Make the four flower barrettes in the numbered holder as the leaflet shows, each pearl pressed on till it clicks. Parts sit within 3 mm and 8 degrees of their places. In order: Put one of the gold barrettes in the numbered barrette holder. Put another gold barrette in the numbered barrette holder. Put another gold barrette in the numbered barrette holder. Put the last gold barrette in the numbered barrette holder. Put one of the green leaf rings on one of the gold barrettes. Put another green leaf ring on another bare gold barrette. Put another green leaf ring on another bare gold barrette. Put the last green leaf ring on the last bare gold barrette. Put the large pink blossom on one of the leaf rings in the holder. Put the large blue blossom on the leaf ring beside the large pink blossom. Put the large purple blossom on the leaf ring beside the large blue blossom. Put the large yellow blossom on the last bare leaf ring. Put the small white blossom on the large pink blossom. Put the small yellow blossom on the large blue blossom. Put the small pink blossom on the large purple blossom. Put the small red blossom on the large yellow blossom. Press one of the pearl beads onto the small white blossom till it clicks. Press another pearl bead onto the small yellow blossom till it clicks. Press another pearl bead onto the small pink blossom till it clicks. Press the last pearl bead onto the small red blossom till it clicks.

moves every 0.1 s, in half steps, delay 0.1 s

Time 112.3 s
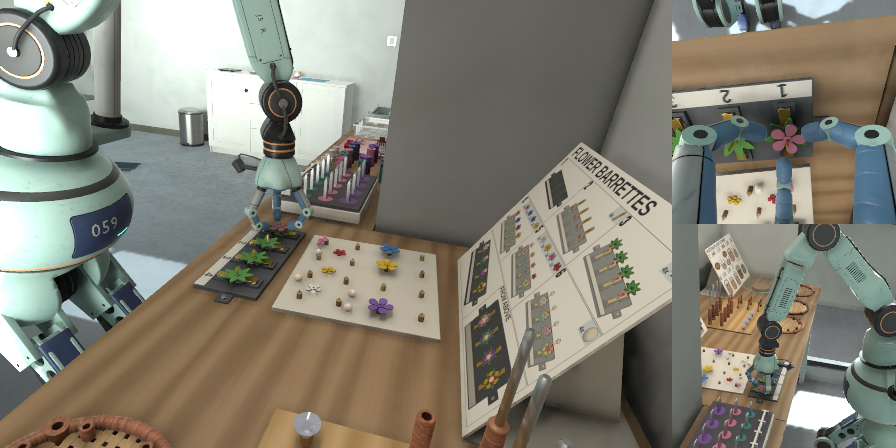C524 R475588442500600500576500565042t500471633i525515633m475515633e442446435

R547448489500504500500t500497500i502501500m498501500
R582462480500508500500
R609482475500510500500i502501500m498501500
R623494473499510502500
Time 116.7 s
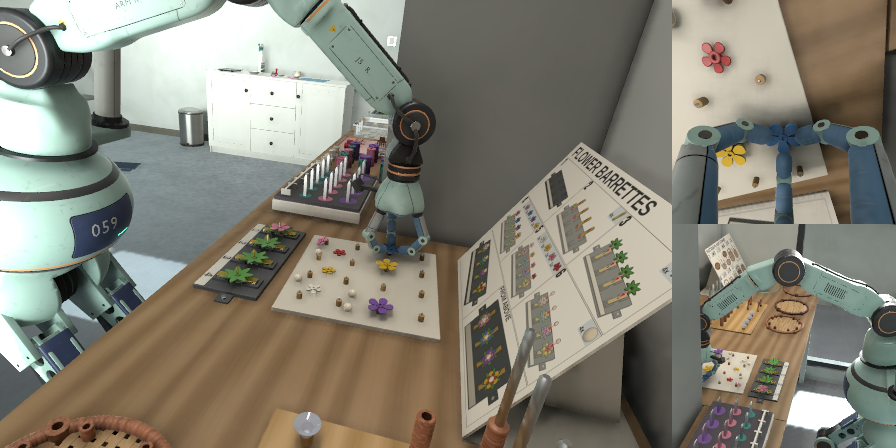C524 R533592428500600500588500548028t500477632i519511633m482510632e463477429

R492458500
R479450500500496500500
R450458500500486500500
R420474498500474500500
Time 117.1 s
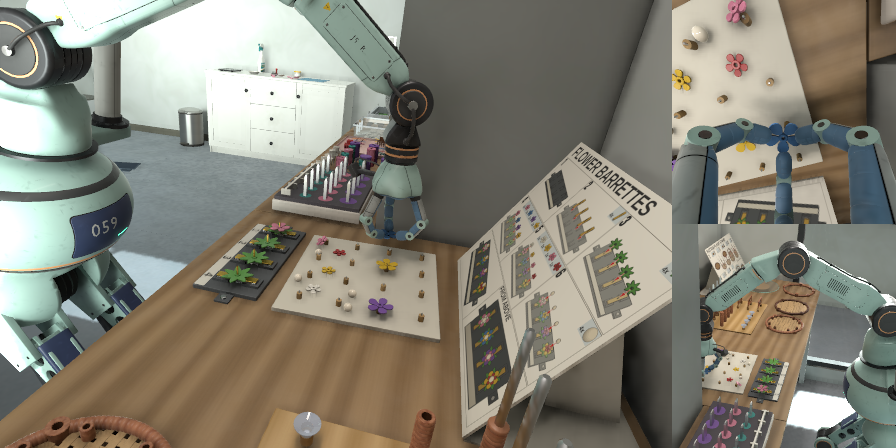C524 R530583428500600500587500550028t500476632i519511633m482510632e460470429

R399486496500468500500
R389492497501466502500
R385496498499466502500
R384500496499466502500
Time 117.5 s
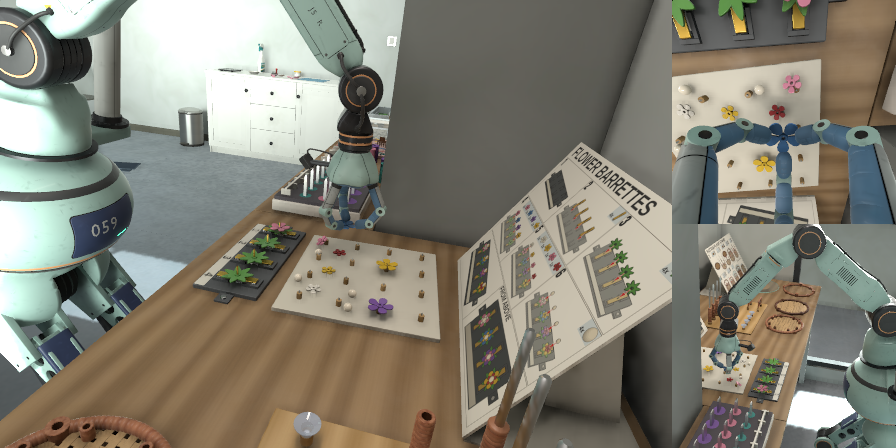C524 R507580428501600500572499569028t500476632i519511633m482510633e450454429

R382504497501464502500
R387506497501464502500
R404510499499470502500
R422516498499476502500
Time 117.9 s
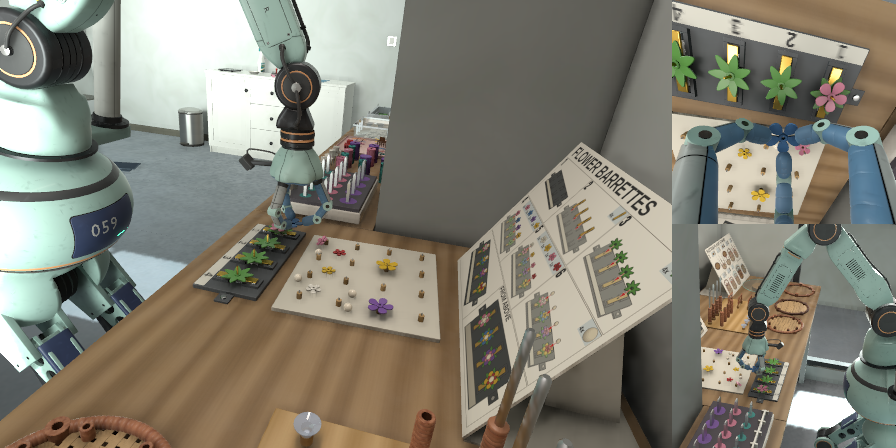C524 R483581427501600500551500586028t500476632i519511633m482510633e439443428

R449518498501486502500
R473518500
R490514501
R498508501
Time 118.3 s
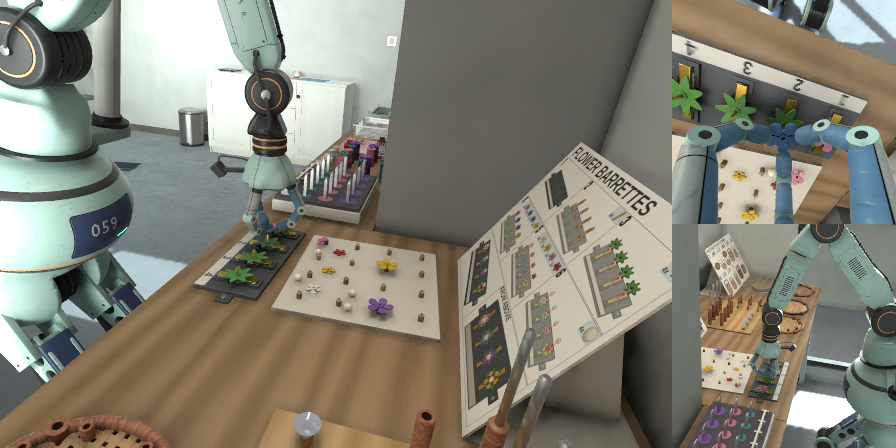C524 R473584427500600500544500590028t500476632i519511633m482510633e437442427

hold
hold
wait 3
R501504502
R503508503
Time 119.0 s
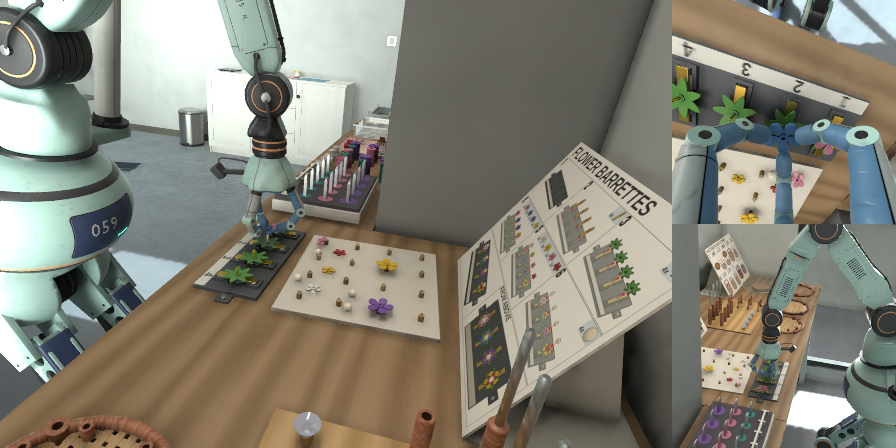C524 R473585427500600500544500590028t500476632i519511633m482510633e438442427

R504510501
R504508501
R502508499
R500508500
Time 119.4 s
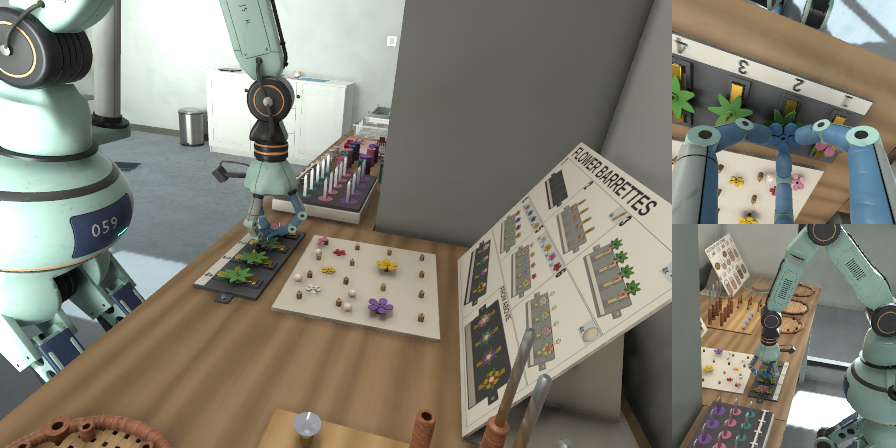C524 R474587427500600500544500590028t500476632i519511633m482510633e440444427

hold
hold
hold
R500504500500496500500
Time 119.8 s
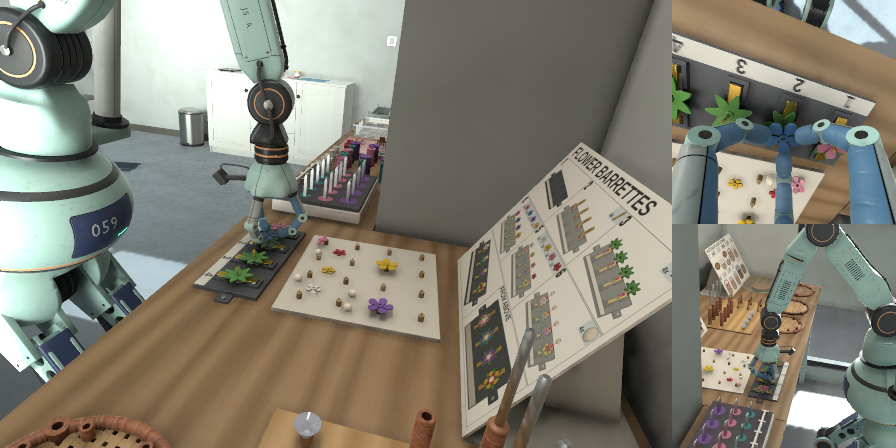C524 R474588427500600500544500590028t500476632i519511633m482510633e440444427

R500508500
R500510500
R500510500
hold
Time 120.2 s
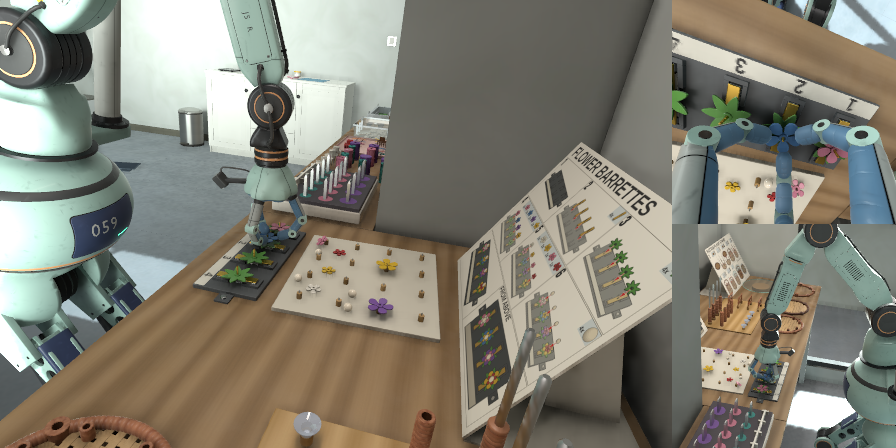C524 R474589427500600500542500591028t500476632i519511633m482510633e441445427

R500502500t500502499i496497498m504498498
Rt500501499i499499499m501499499
Rt500499500i501501500m499501500
Rt500497500i503502500m497502500
Rt500494500i505503500m495503500
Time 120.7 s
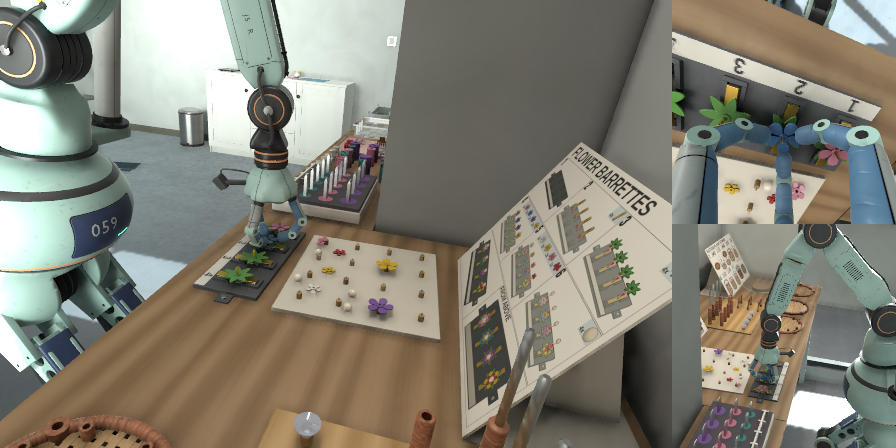C524 R474590427500600500542500591029t500476632i519511633m482510632e442446427

Rt500494500i506503500m493504500
Rt500497500i504502500m495503500
hold
Rt500501500
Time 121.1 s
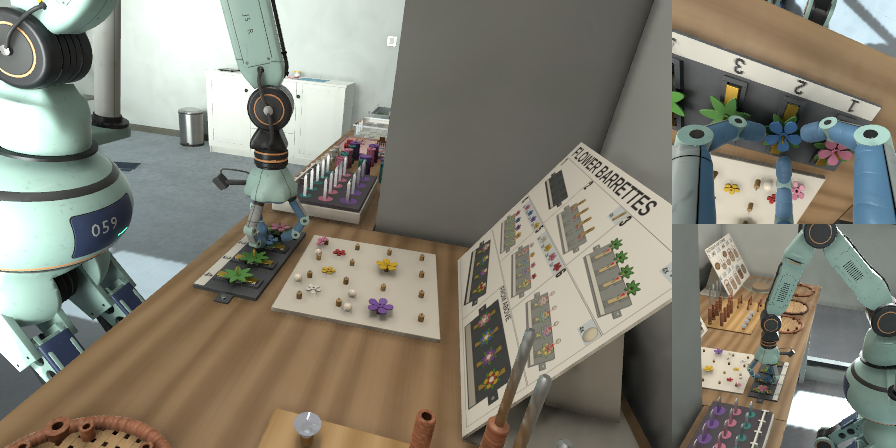C524 R474590427500600500542500591042t500470632i525514633m476514633e442446427

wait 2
R500488500
R501474498
R513456488
R528446473500504500500t500497500i502501500m498501500
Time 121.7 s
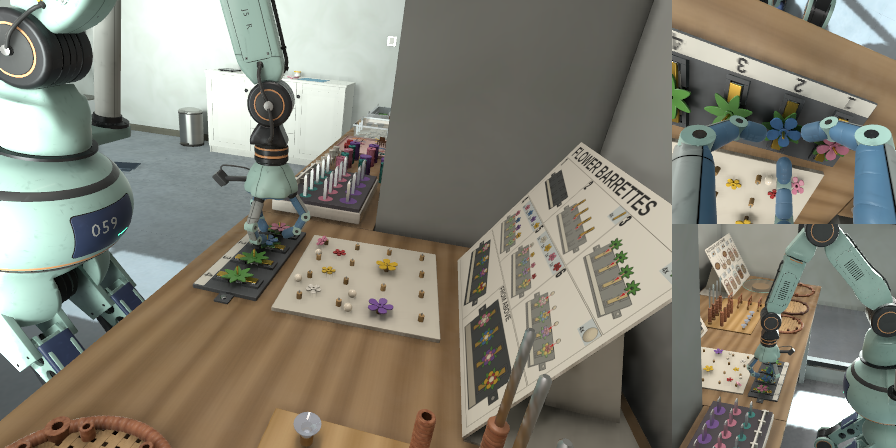C524 R474587427500600500542500591042t500471632i525514633m475514633e440444427

R554460449500510500500
R577480428500512500500t500498500i502501500m498501500
R588490416498514501500
R590494416498516501500
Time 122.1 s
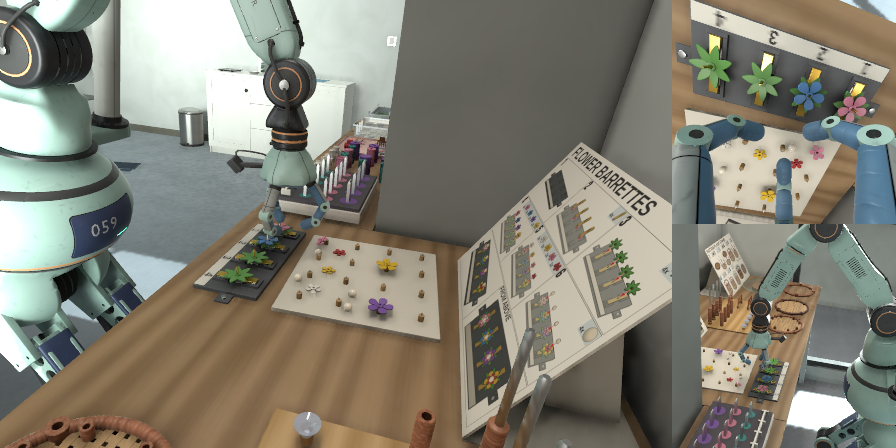C524 R485579417500600500548500588046t500468632i527515633m474515633e438443423

R588498416500516500500
R588500416499514498500
R587504419499514498500
R585508419498516499500
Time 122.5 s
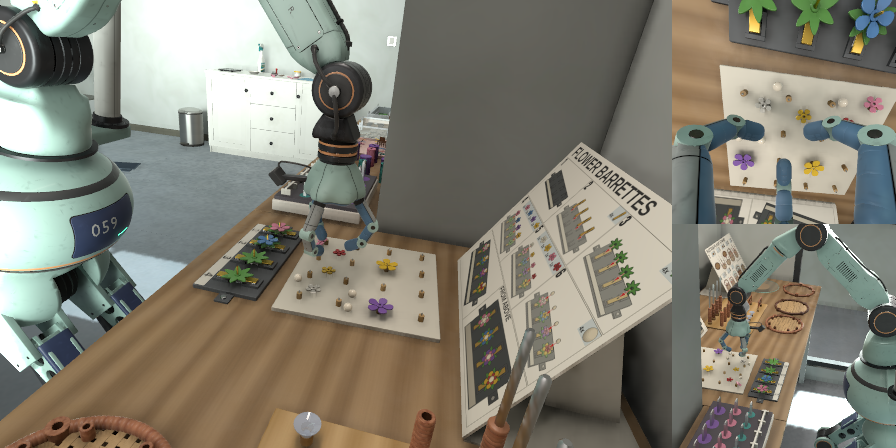C524 R504578399500600500557500582047t500469632i527516633m473516633e446453415

R577514428498514499500
R564518440499510498500
R541520461499506498500
R521520479
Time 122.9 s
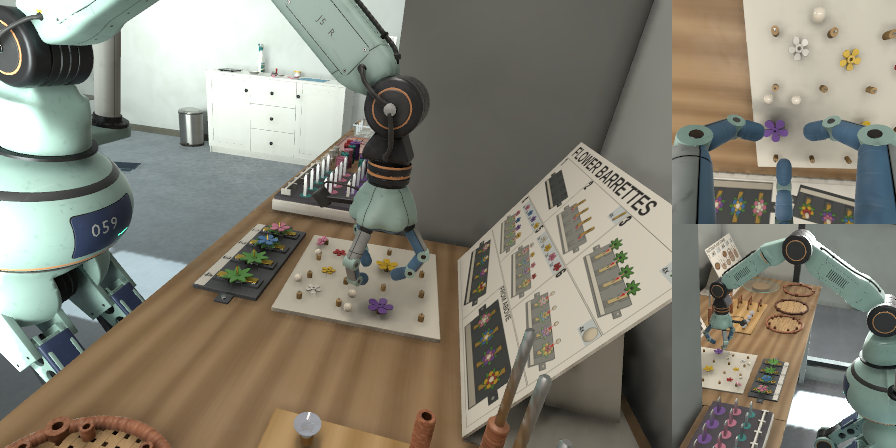C524 R521581383499600500565500576047t500469632i527516633m473516633e454468407

R508514493
hold
R500502500
hold
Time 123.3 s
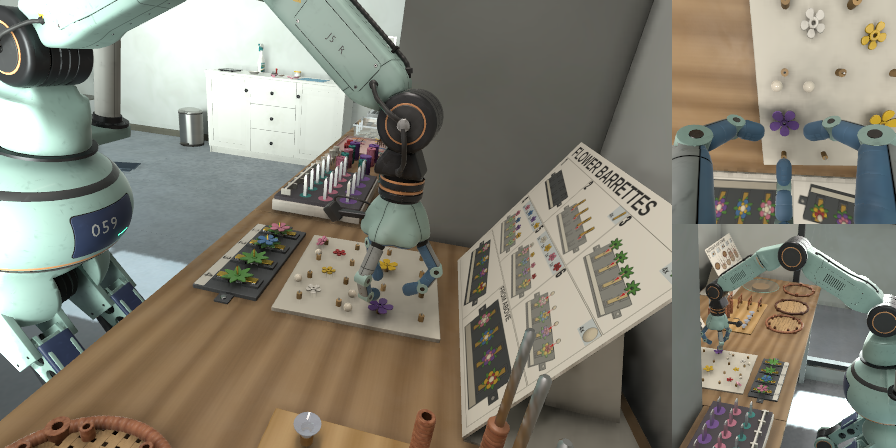C524 R524584380500600500566500575047t500469632i527516633m473516633e456472406

hold
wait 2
R500510500500496500500
R500518500500492500500
R501526502500492500500
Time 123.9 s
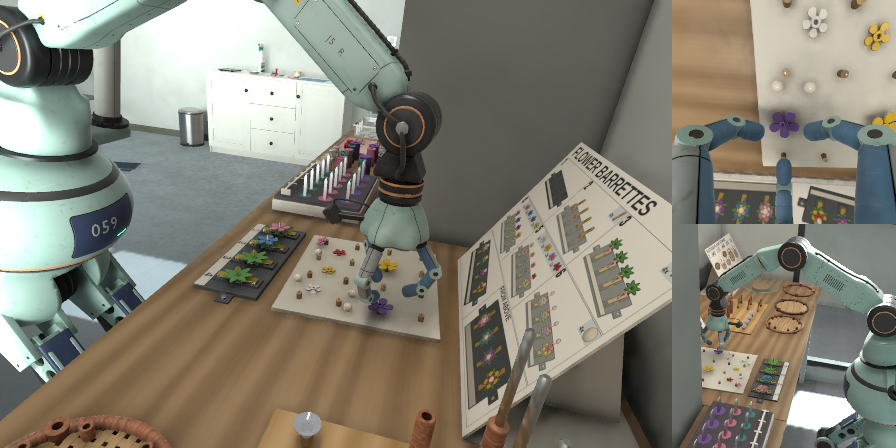C524 R523585380500600500564500577047t500469632i527516633m473516633e456473406

R499530502
R498528501
R500520500
R500512500
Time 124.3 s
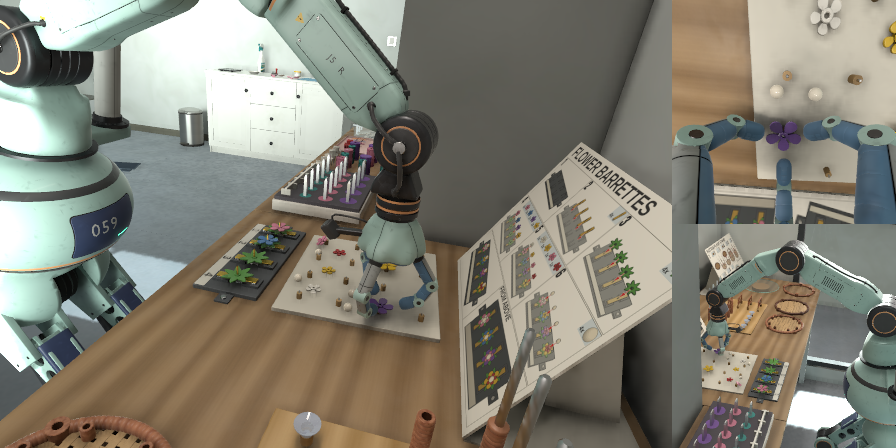C524 R523591380500600500562500578047t500469632i527516633m473516633e457476405

hold
hold
Rt500504500i495497500m504497500
hold
Rm504498500
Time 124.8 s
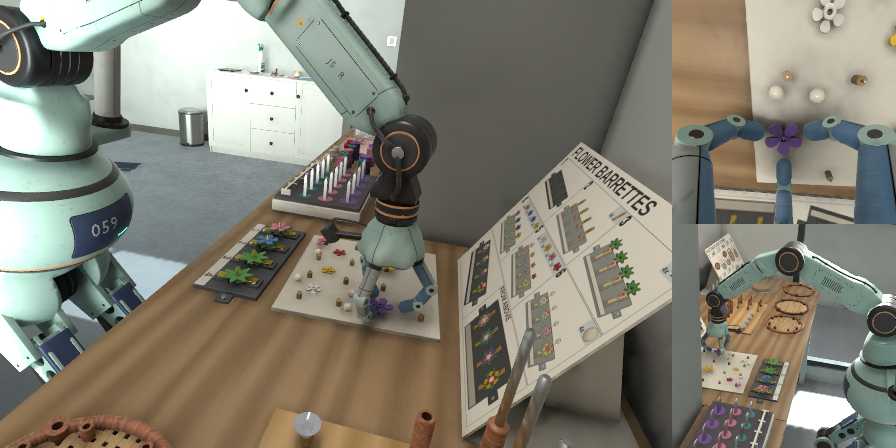C524 R523592381500600500562500578045t500469632i527515633m473515633e458477405

Rt500506500i495497500m505498500
Ri495497500m505498500
Rm504498500
Rt500503500i495497500m504497500
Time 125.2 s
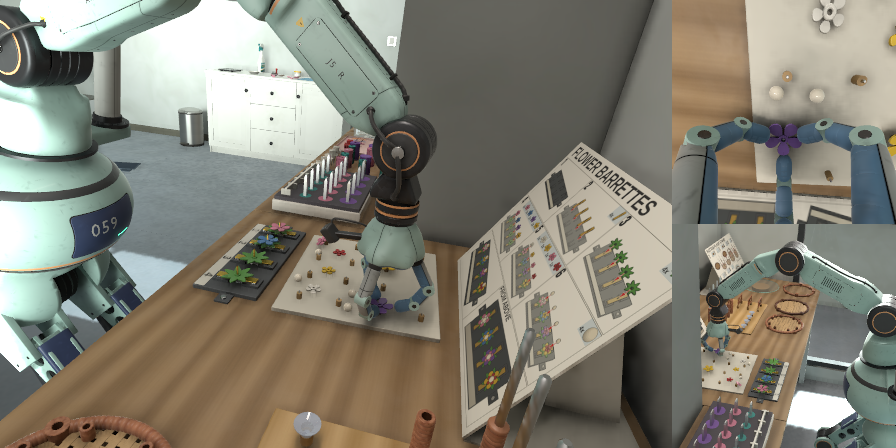C524 R523592381500600500562500578032t500476632i520512633m479512633e458477405

Rt500499500i499499499m501499500
Rt500501498i496498497m503498497
Rt500503497i494496495m506497495
Rt500505497i493496495m507496495
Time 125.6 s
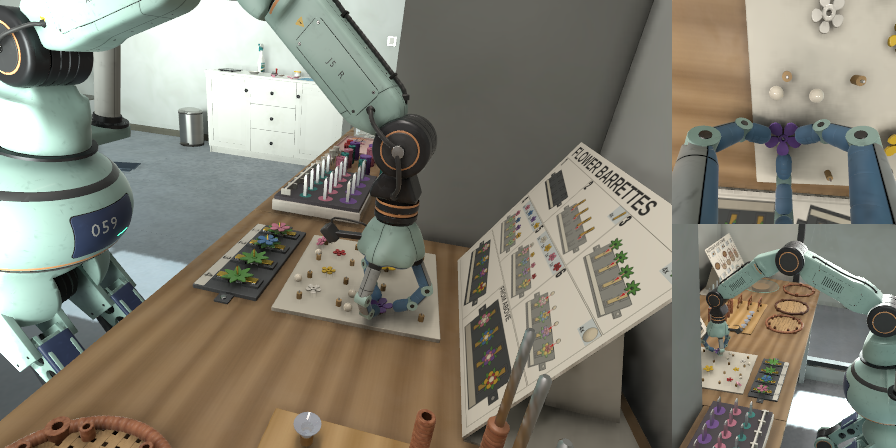C524 R523592381500600500562500578030t500476633i519511633m481511633e458477405

Rm506497497
Rt500506498i493495497m506496498
hold
Rt500505498
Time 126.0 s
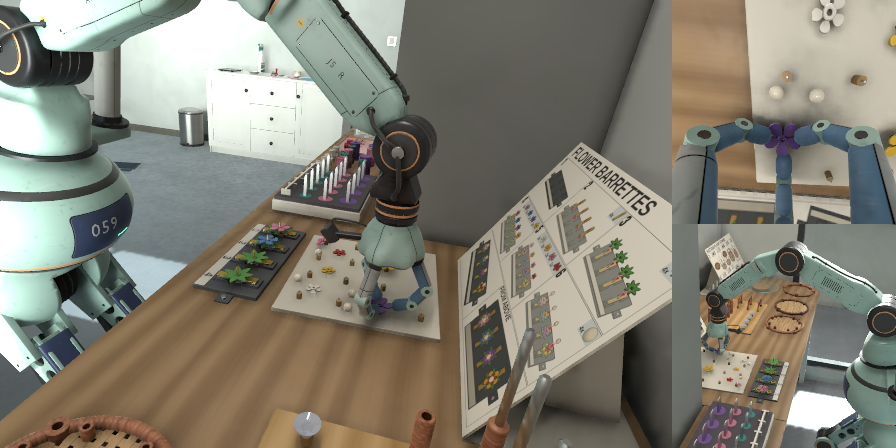C524 R523592381500600500562500578028t500476632i518511632m482510632e458477405

R500498500
R500488500
R500476500
R493458504
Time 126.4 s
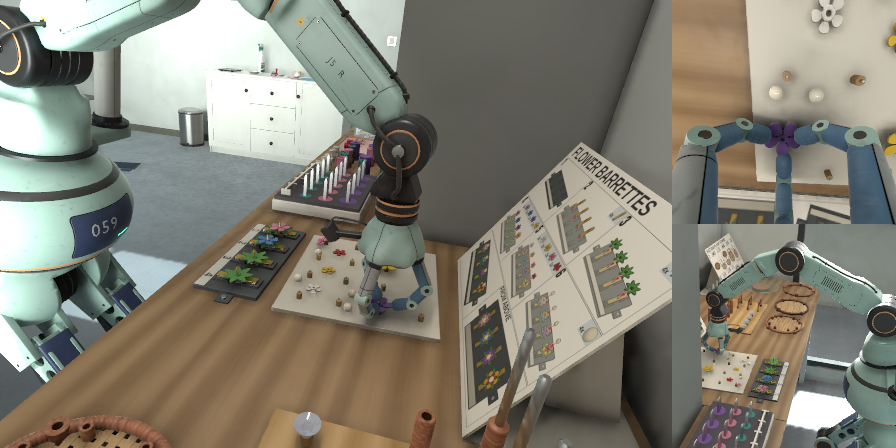C524 R523591381500600500562500578028t500476632i518511633m482510632e458476405

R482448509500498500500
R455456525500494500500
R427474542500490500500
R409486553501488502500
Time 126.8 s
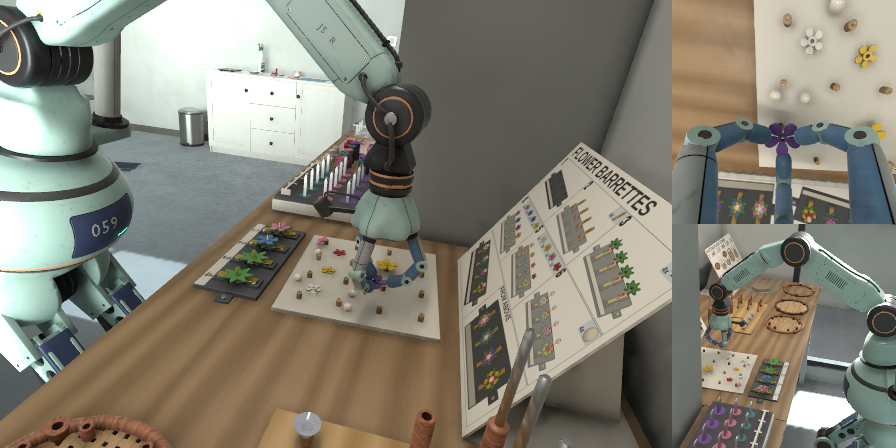C524 R518582383501600500561500579028t500476633i518511633m482510632e453466407

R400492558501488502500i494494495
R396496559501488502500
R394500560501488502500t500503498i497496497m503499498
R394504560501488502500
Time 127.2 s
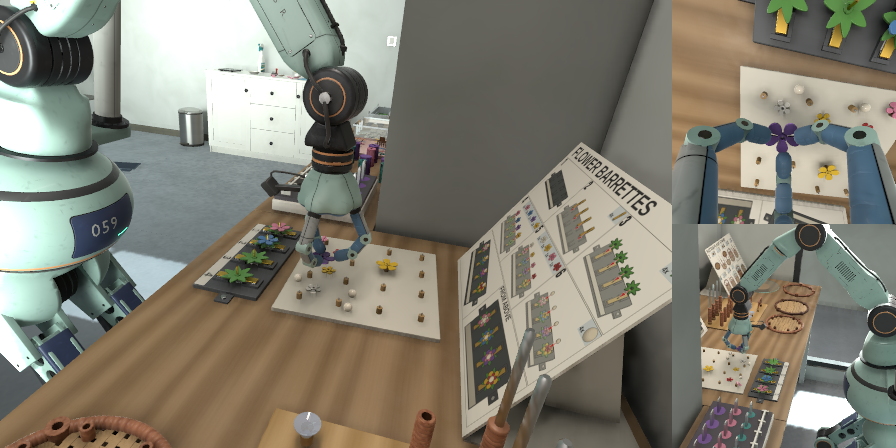C524 R498579395501600499553500585027t500476633i518510633m482510632e443450413

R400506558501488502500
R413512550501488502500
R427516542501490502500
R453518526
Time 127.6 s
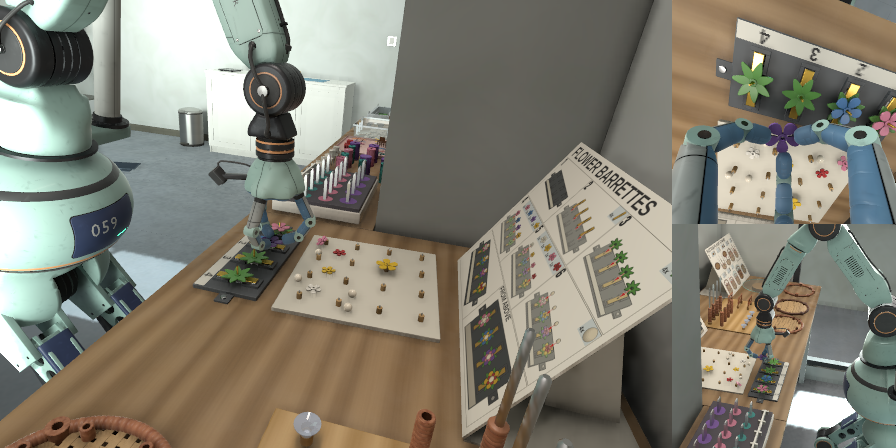C524 R476581408501600499545500589027t500476632i518510632m482510632e436442419

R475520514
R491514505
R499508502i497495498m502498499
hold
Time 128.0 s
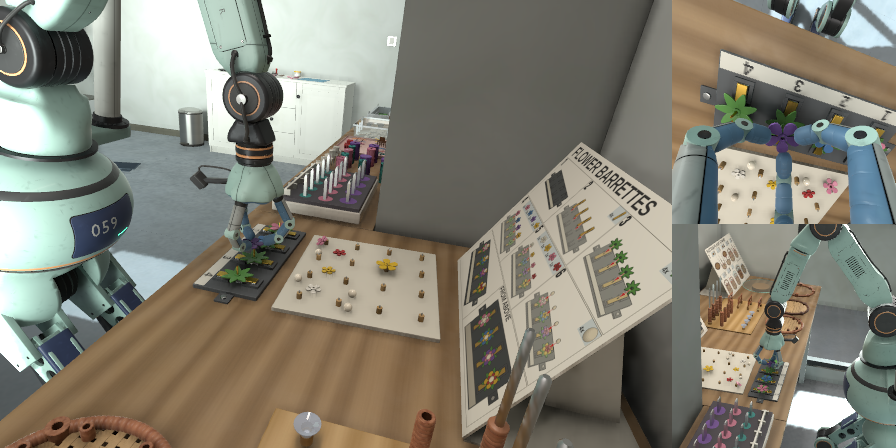C524 R469585411500600499543500590027t500476632i518510632m482510632e436442420

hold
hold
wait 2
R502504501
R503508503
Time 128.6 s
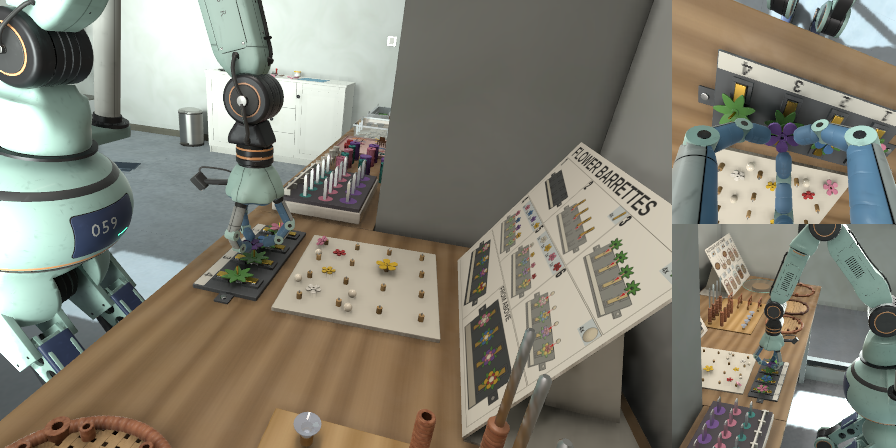C524 R469585412500600500544500590027t500476632i518510633m482510632e436442419

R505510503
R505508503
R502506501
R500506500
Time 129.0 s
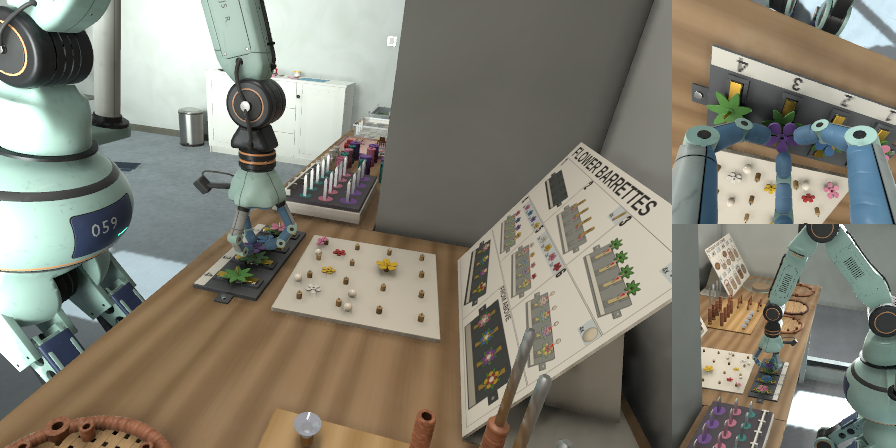C524 R470587412500600500544500590027t500476632i518510633m482510632e438443420

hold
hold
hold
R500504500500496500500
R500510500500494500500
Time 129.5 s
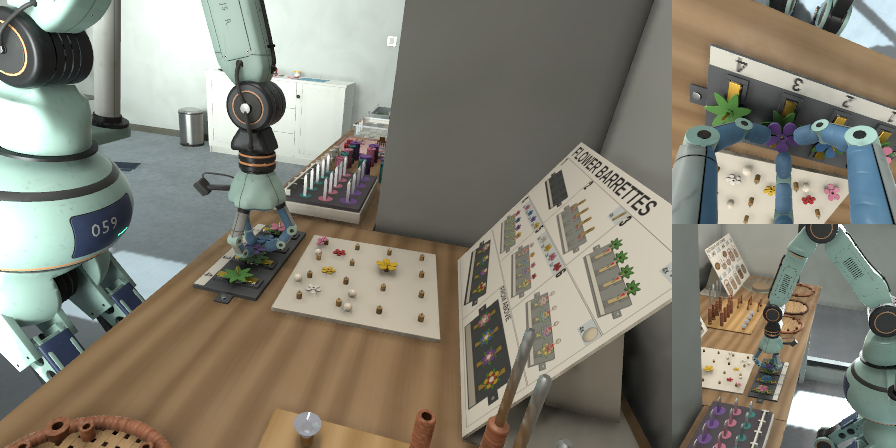C524 R470588412500600500544500590027t500476632i518510633m482510632e438444419

R500512500
R500510500
hold
Ri498497498m501499499
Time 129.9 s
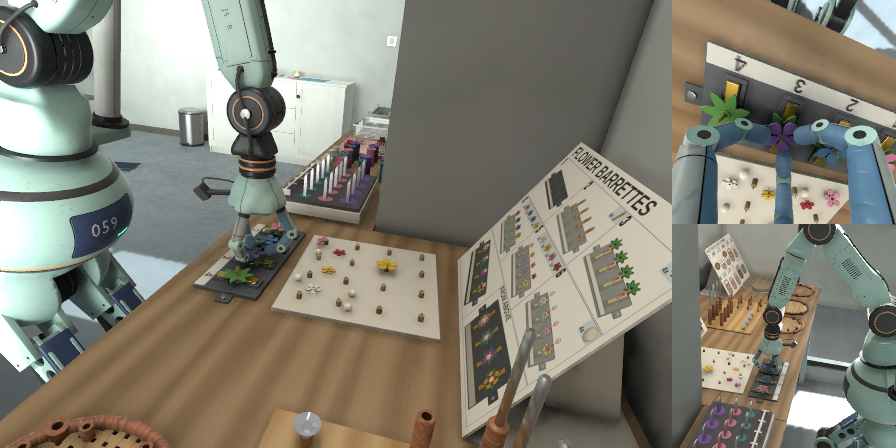C524 R470590412500600500541500591027t500476632i518510633m482510632e440445419

Rt500501500i499499500m500499500
Rt500499500i501501500m499501500
Rt500496500i503502500m497502500
Rt500494500i505503500m495503500
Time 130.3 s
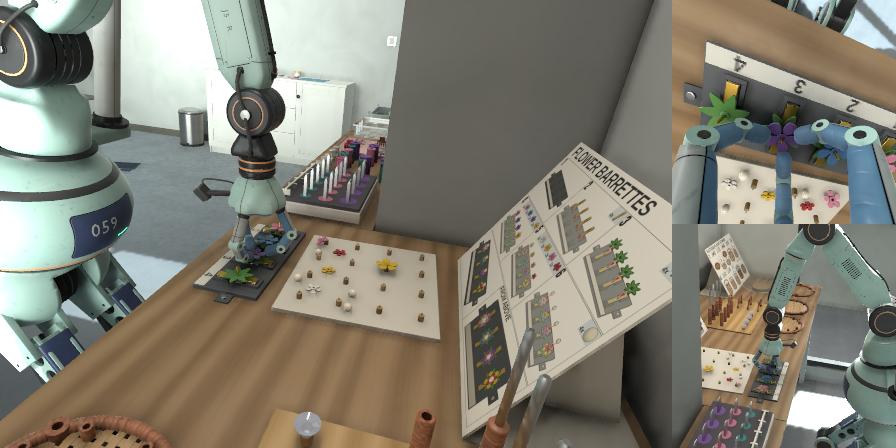C524 R470590412500600500541500591029t500475633i519510633m482510632e440445419

Rt500494500i507504500m494504500
Rt500498500i505503500
Rt500501500
hold
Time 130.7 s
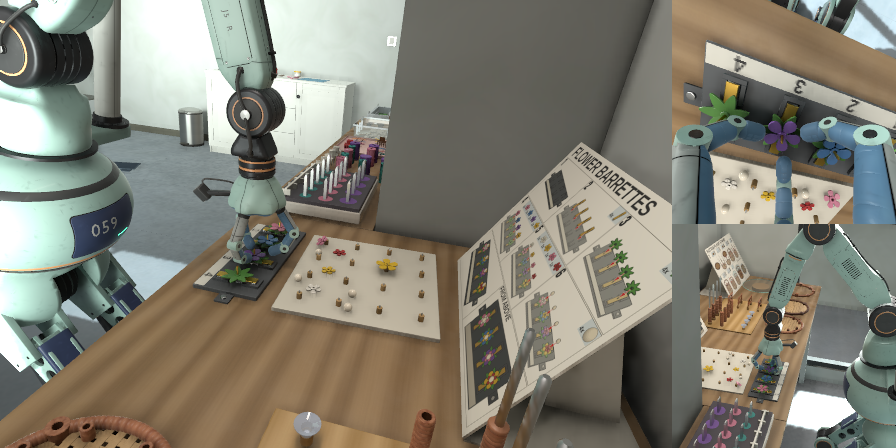C524 R470590412500600500541500591042t500470632i525514633m476514632e440445419

hold
R500488500
R504472499m499500500
R521456500500502500500
R544448502500506500500t500497500i502501500m497502500
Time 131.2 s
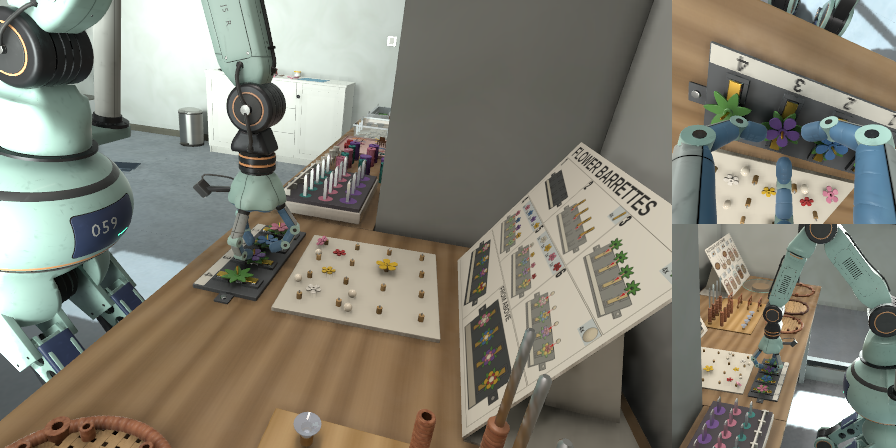C524 R470587412500600500541500591042t500471633i525514633m475514632e438444419

R580462502500512500500
R610482499502516499500
R625494499502518499500
R625498499500518500500
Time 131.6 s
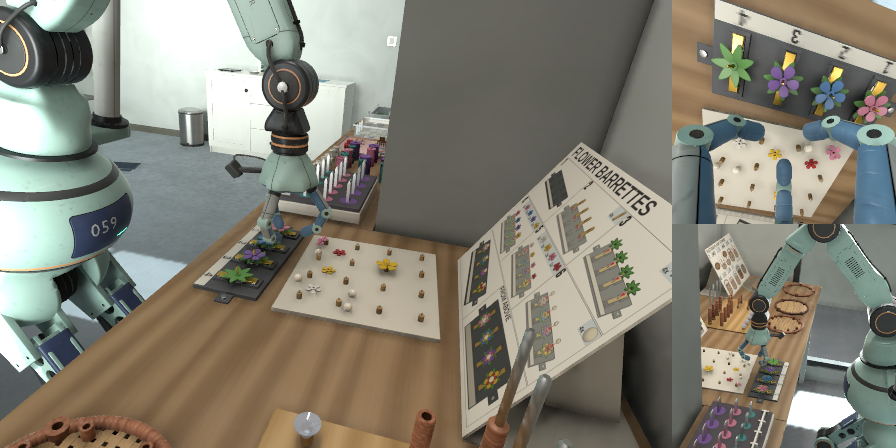C524 R486579412500600500548500587047t500469633i527515633m473516632e439444421

R623502502500518500500
R623504500499520498500
R610510499499518498500
R590516501501514498500
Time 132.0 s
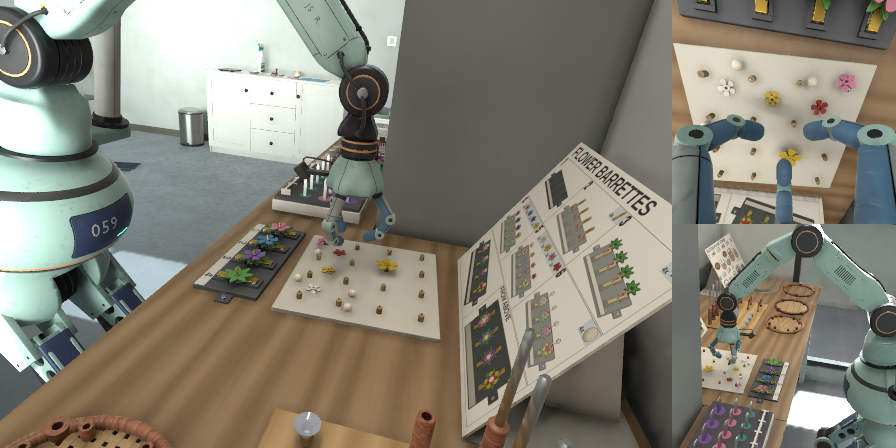C524 R513579412499600500560501580047t500468633i527515633m473516632e451457421

R561520501501508498500
R531520499
R512516499
R504508499499500498500
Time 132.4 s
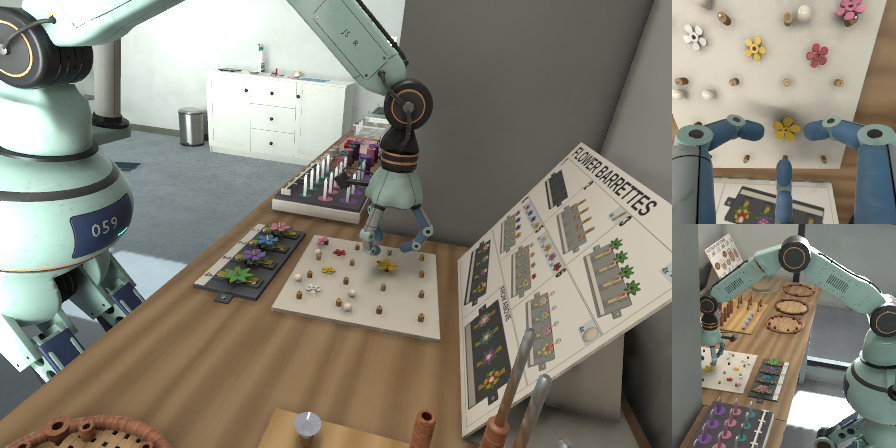C524 R527583412499600500566500575047t500468633i527515633m473516632e458469421

hold
hold
hold
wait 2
R500510500500498500500
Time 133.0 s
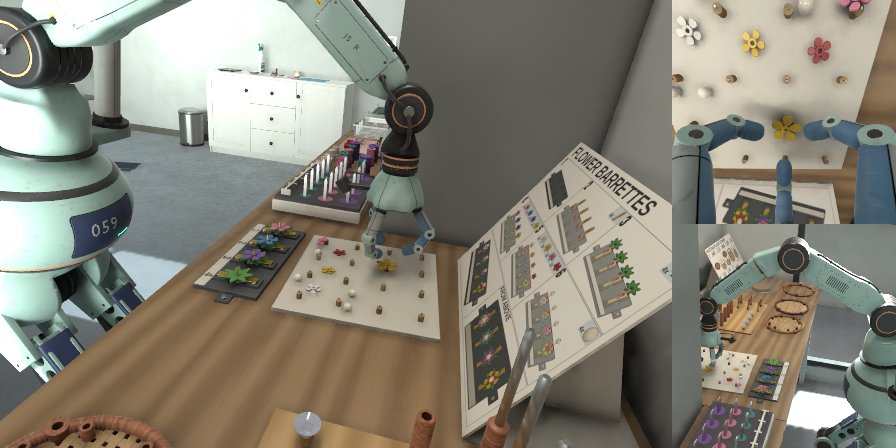C524 R528584412500600500566500575047t500468633i527515633m473516632e459469421

R499518498500496500500
R501526498500496500500
R501528498
R500526500500498500500
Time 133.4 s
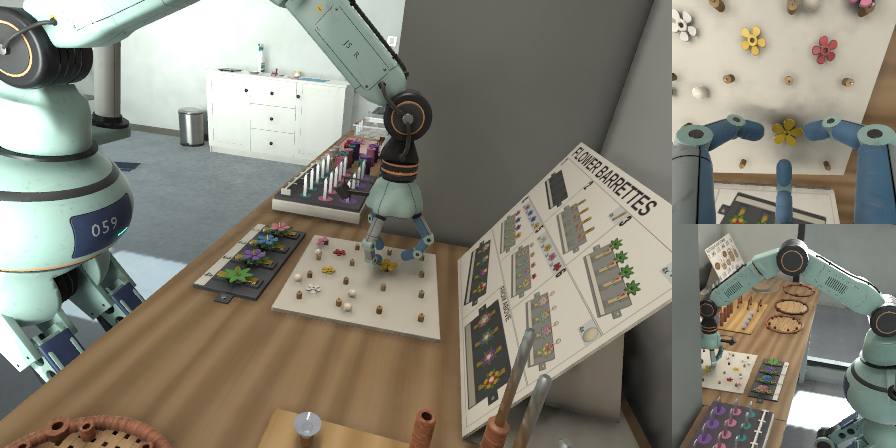C524 R528587412500600500564500577047t500468633i527515633m473516632e460472421

R500520500
hold
R500504500
Rt500504500i495498500m504497500
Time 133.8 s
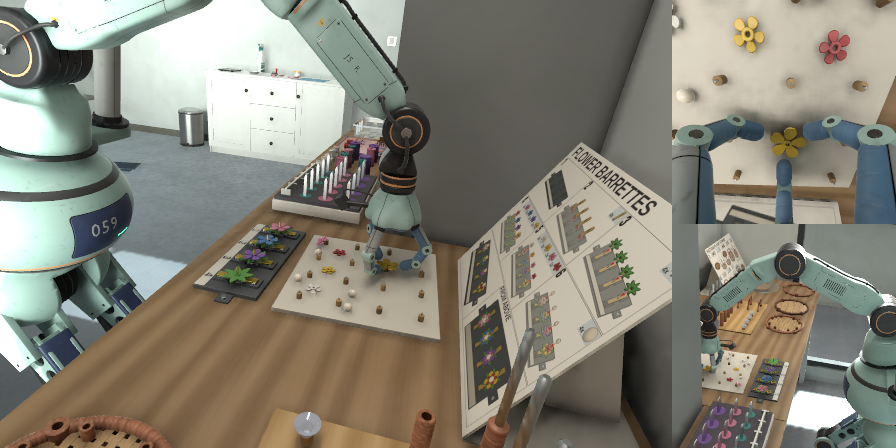C524 R528592412500600500563500577047t500468633i527515633m473516632e461474421

hold
Ri495498500
Rt500506500i495497500m504498500
Ri496497500m504498500
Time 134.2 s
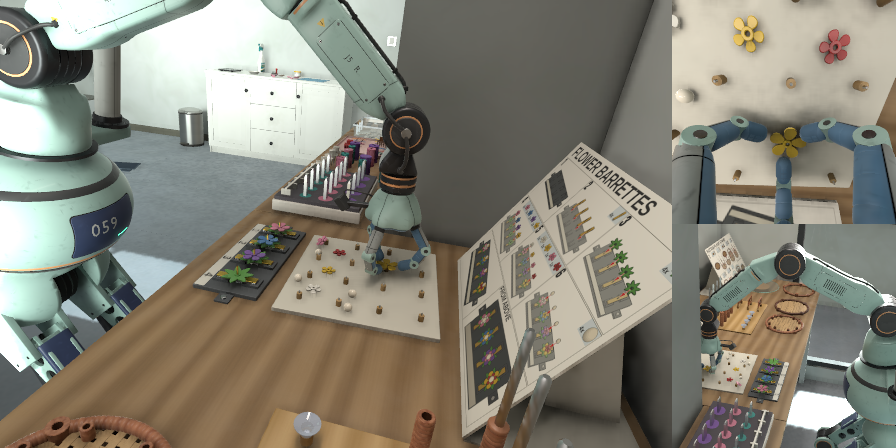C524 R528592412500600500563500577039t500472633i523514633m476514632e461474421

Rt500505500i496497500m504498500
Rt500503500i495497500m504498500
Rt500503500m504498500
Rt500498500i499500499m504498500
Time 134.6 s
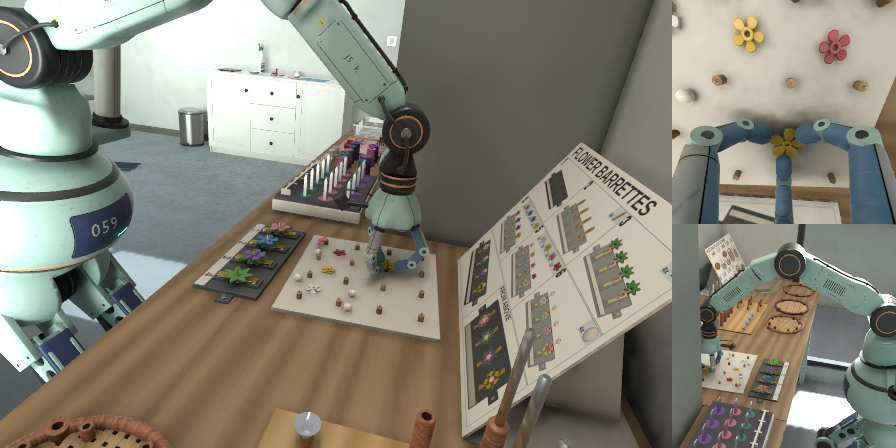C524 R528592412500600500563500577030t500477633i519511633m479512633e461474421

Rt500500499i496498497m503499498
Rt500502498i494497496m505497497
hold
Rt500503499i493497497m506498497
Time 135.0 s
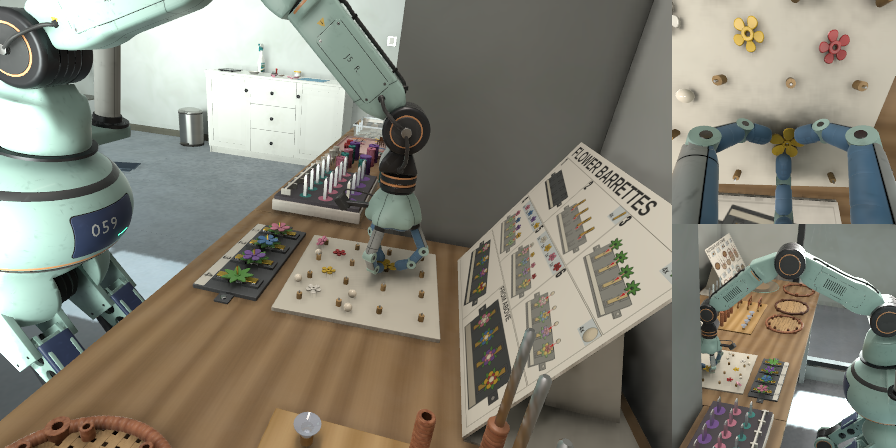C524 R528592412500600500563500577029t500477632i519510633m480511633e461474421

Rm506498497
hold
hold
R500488500
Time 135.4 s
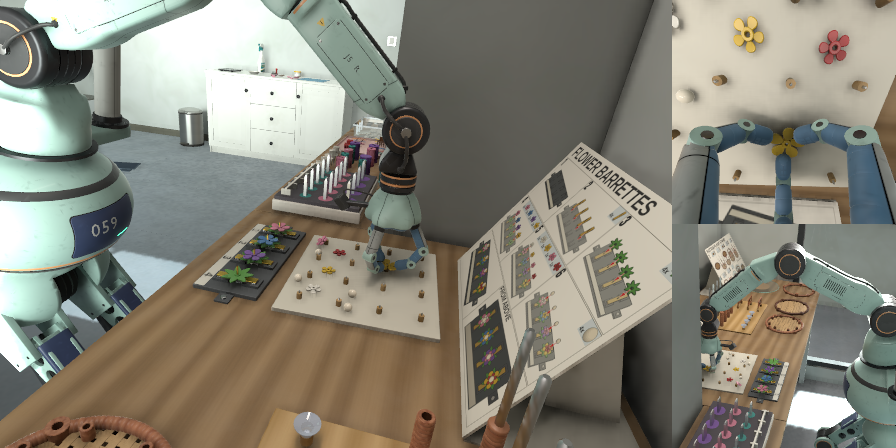C524 R528592412500600500563500577028t500478632i519510633m480511633e461474421

R498474499
R489456497
R475446493500502500500
R442458486500506500500i493498497
